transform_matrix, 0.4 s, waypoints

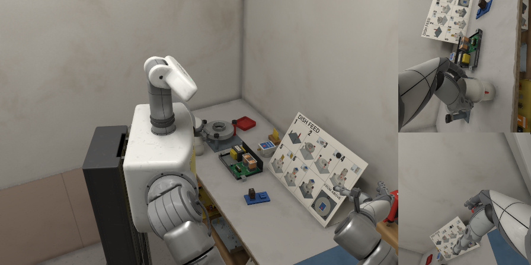R 578 -106 436, -7 97 -24, 99 4 -12, 104, tips 9 -10 133, 25 112 135, 7 113 135, -11 113 131. L 142 672 101, 14 40 -91, -94 34 0, 56, tips 13 -14 134, 26 -86 136, 7 -87 135, -11 -43 71. Base. Camera 145 -897 1165, 0 83 -55, 100 -3 -4
right matrix: 0.103 0.992 -0.067 0.578 0.242 0.040 0.969 -0.106 0.965 -0.116 -0.236 0.436; gripper: 0.104; thumb: 0.009 -0.010 0.133; index: 0.025 0.112 0.135; middle: 0.007 0.113 0.135; ring: -0.011 0.113 0.131
left matrix: -0.310 -0.940 0.141 0.142 -0.852 0.341 0.399 0.672 -0.423 0.004 -0.906 0.101; gripper: 0.056; thumb: 0.013 -0.014 0.134; index: 0.026 -0.086 0.136; middle: 0.007 -0.087 0.135; ring: -0.011 -0.043 0.071
base: 0.000 0.000 0.000

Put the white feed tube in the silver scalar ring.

right matrix: 0.102 0.992 -0.067 0.578 0.242 0.040 0.970 -0.105 0.965 -0.115 -0.236 0.436
left gripper: 0.036; thumb: 0.015 -0.039 0.130; index: 0.025 -0.074 0.134; middle: 0.007 -0.075 0.133; ring: -0.011 -0.043 0.068
